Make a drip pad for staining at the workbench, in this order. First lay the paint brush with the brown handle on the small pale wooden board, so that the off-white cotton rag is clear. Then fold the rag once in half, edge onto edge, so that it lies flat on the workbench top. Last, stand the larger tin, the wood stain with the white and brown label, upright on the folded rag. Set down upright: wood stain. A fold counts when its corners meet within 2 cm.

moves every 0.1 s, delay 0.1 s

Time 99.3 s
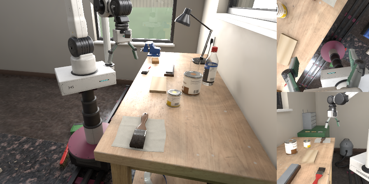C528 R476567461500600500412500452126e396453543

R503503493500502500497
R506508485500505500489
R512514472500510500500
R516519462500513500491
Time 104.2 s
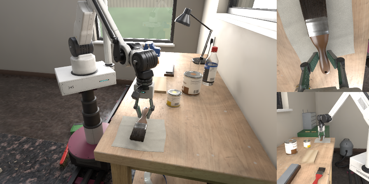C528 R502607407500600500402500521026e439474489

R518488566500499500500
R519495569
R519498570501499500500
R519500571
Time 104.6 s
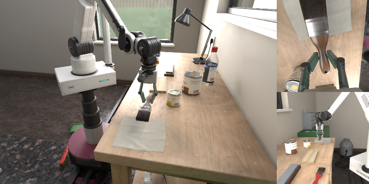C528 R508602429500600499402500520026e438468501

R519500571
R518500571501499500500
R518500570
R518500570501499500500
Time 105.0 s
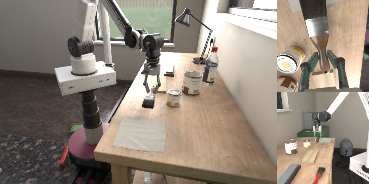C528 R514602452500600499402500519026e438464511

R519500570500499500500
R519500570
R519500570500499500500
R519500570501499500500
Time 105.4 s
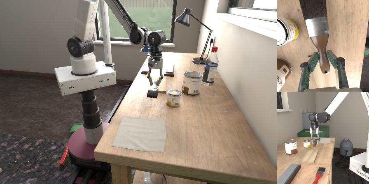C528 R520602476500600499402500518026e438462520

R519500570
R519500570501499500500
R518502568
R517504563501499500500
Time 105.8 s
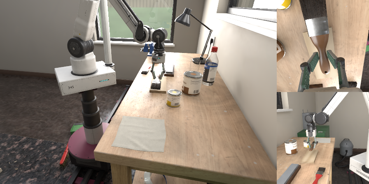C528 R527602499500600499401500517026e440461528

R513508548
R510511532
R505510516
R502506507
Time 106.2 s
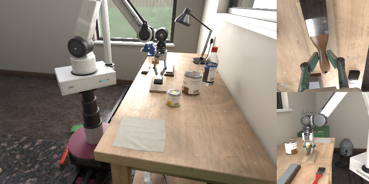C528 R531605514500600500401500516026e443463531

hold
hold
hold
R500507499
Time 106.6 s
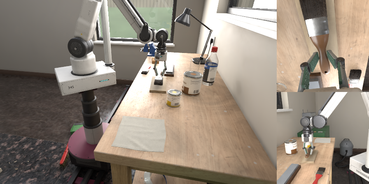C528 R531606516500600500401500516026e444463531

R499514498
R499519497
R499519497
R499513498
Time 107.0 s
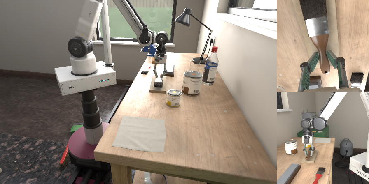C528 R531611515500600500401500516026e448465530

R500507499500500500530
R500502500
hold
hold
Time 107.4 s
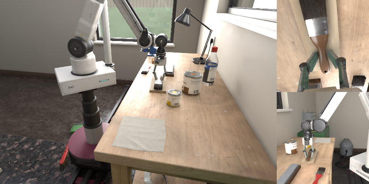C528 R531613515500600500401500516046e449465530

hold
hold
R500499500
R499490500
R498480498
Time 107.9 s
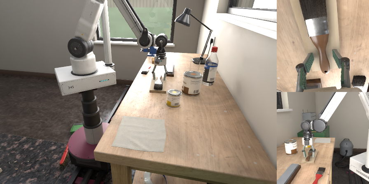C528 R531612515500600500401500516056e449465530

R493468488
R486462475500500500496
R478469459
R471482446500500500494
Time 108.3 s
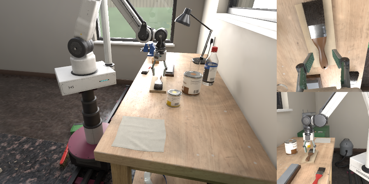C528 R527601508500600500401500516052e438461530

R468493439
R466499436499500500497
R465500436
R465500435
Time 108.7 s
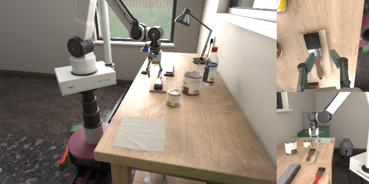C528 R516600488500600501401500516046e432459525

R466500435499500500497
R465500435499500500495
R465500435
R465500435499500501497
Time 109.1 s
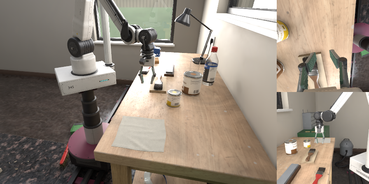C528 R505600466501600500401501516041e429459519

R465500435
R465501435500500501497
R465501435
R466501435499500500497
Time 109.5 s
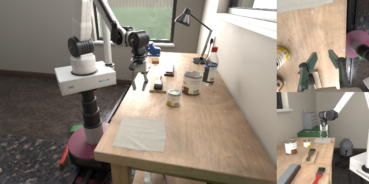C528 R493600444500600501401500516035e427461511

R466502435
R467506437
R470518444
R476530455
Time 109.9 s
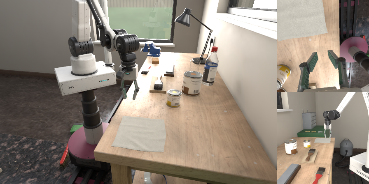C528 R482602424501600500401501516032e426464501

R484535472
R492531485
R497520495
hold
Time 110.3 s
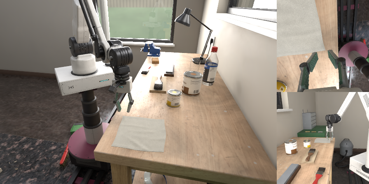C528 R478612416500600500401500516032e430469491

hold
hold
hold
R500508500
R500515500
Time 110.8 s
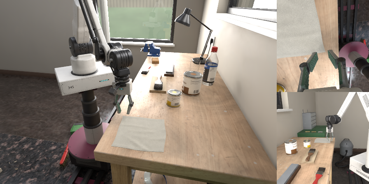C528 R478613416500600500401500516032e430469491

R500519500
R500517500
R499511500
hold
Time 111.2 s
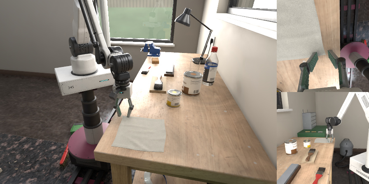C528 R478618416500600500401500516032e432472487

R499503500500500501497
R500503500501500501468
R500503500
hold
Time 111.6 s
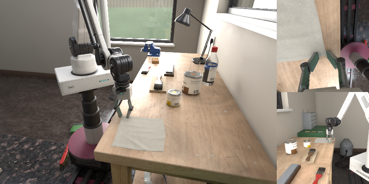C528 R478619416500600500401500516013e433472487

R499502500500500500500
hold
hold
hold
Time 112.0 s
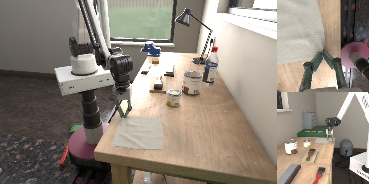C528 R478619416501600500401501516003e432472487

hold
R503495499
R506487499
R512475499
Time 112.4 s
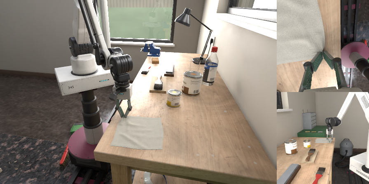C528 R479617416500600500401500516003e432472488

R517466499
R523463497
R528464497
R533469496
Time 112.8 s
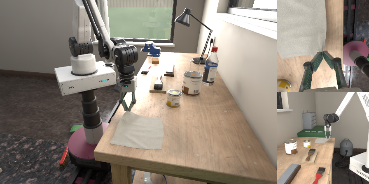C528 R486606415500600500401500516003e431468493

R536474496
R540483496
R543491495
R544500495
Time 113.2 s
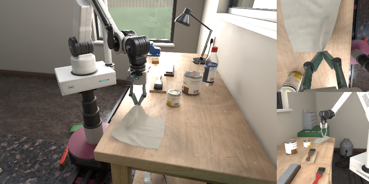C528 R498599414500600500401500516003e434469494

R543508495
R541516495
R538522496
R531522497
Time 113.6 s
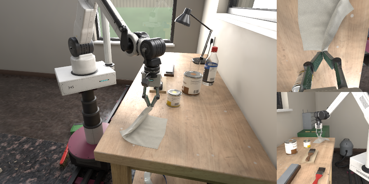C528 R512603412500600500401500516003e443475490

R523519498
R513512499
R506506499
hold
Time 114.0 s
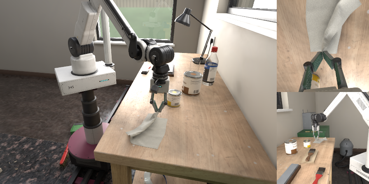C528 R518608412500600500401500516003e447479487

hold
hold
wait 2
R505504501500505500500
R509509503500510500500
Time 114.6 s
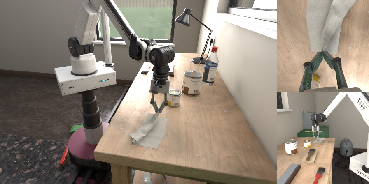C528 R518608412500600500401500516003e448479487

R514516504500514500500
R515520504500516500500
R511521503500512500500
R507519502
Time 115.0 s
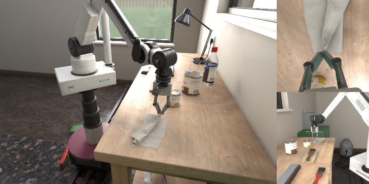C528 R522613413500600500405500531003e452483485

R503512501
R501506500500501500519
hold
hold
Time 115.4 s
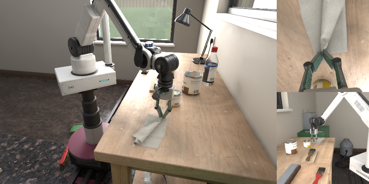C528 R524617413500600500406500534007e453484484

R500500500
R500498500
R500491500
R498481498500499500500
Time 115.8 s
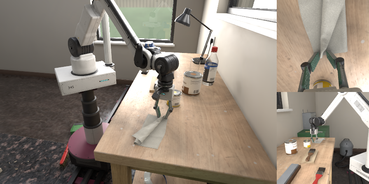C528 R524617413500600500406500535022e453484485

R489470491500498500500
R477465482500496500503
R463471471500494500500
R452481463500492500503
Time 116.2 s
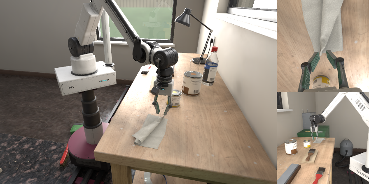C528 R519608410500600500405500532025e447479486

R447490458500491500500
R445493456500491500500
R446494457500491500500
R450495460500492501503
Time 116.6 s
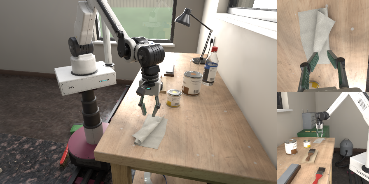C528 R502603396501600500403501522027e439478482

R459496468500493501500
R470497477499495501500
R483498487
hold
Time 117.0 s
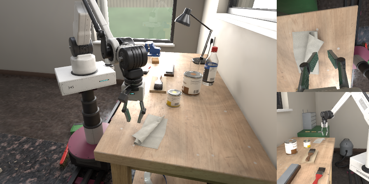C528 R489602386500600500401500515030e434478478

R498500498
hold
hold
R501503500500492500500
R502507499500482500500
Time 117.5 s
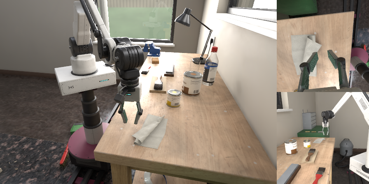C528 R488602385500600500401500514030e434478478

R504512499500466500500
R505517498500455500500
R505521498500449500500
R505524498500452500500
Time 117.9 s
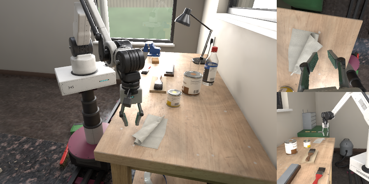C528 R489606384500600500403500476030e436481476

R503527498500466500500
R502528499
R501526499
R501520500
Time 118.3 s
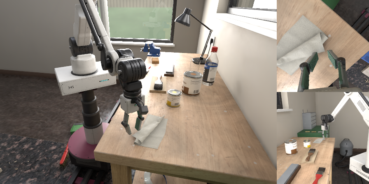C528 R490615384500600500418500442030e438485472

R500512500
hold
hold
R500503500500500501469
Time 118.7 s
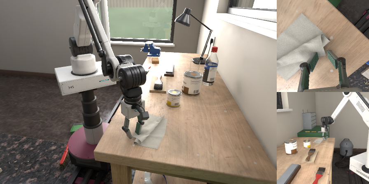C528 R490618384501600500418500442029e439486471

hold
hold
hold
R499502499
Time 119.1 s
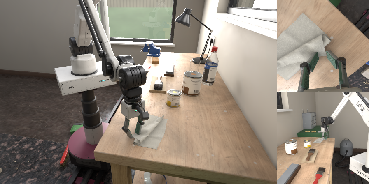C528 R490619384500600500419500442028e439486471

hold
hold
hold
hold
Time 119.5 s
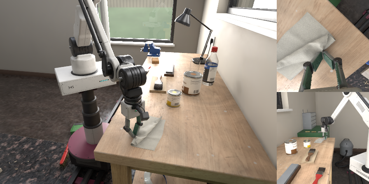C528 R490618384500600499419500442003e439486471

hold
hold
hold
R503495501501506500500
R506487502501514500500
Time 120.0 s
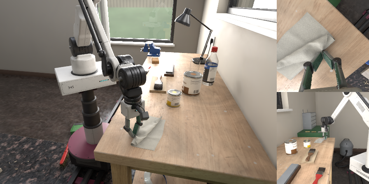C528 R490618384500600500418500443003e439486471

R511476502500528500500
R515469500500541500500
R517470496500553500500
R518476491500561500500
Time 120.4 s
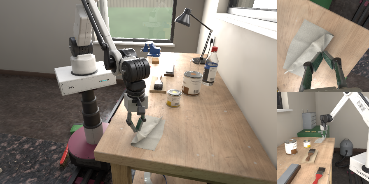C528 R495610384500600500402500480003e439484474

R518484488500565500500
R519489486499566500500
R518494486499566500500
R518497486499566500500
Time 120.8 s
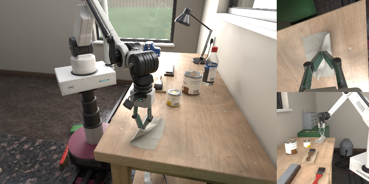C528 R501605380500600500414500551003e441486473

R517500486500566499500
R517504486500566499500
R519508485500565500500
R521512484500562500500
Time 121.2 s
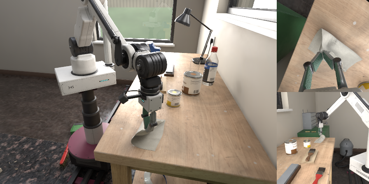C528 R506606375500600500473500596003e444490470

R522520484499553500500
R521526485499543500500
R516527489499527500500
R511524494
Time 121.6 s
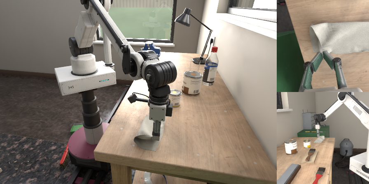C528 R513613370500600500526500597003e449499465

R505516497
R502508499500501500519
hold
hold
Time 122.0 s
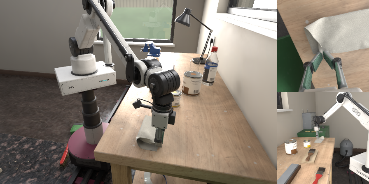C528 R515617369500600500529500596011e451502463

hold
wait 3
R499499496
R497499492
R495499487
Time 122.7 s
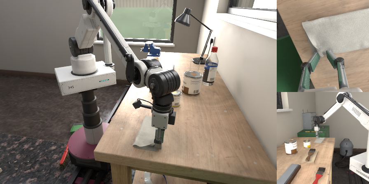C528 R514617369500600500529500596022e451503463

R495500486
R495500485
R495501486
R495504489
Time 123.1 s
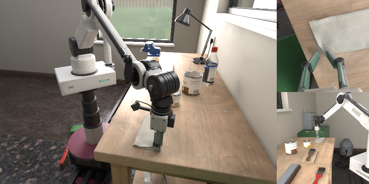C528 R513617364500600500529500596022e450505460

R497506492
hold
R500503498
hold
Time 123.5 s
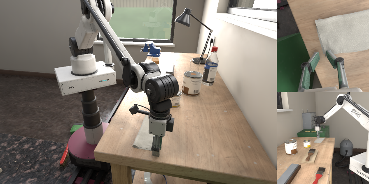C528 R512618362500600500529500596022e450507459

hold
hold
R500493500500500500503
R501483501500499500515
R503469507500497500500
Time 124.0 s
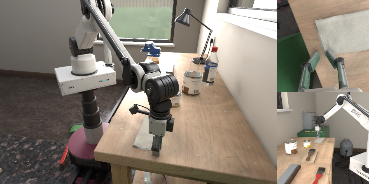C528 R512616361500600500529500596032e450506459

R508460514500492500533
R514460526500482500500
R519466535500472500540
R523472544500465500537
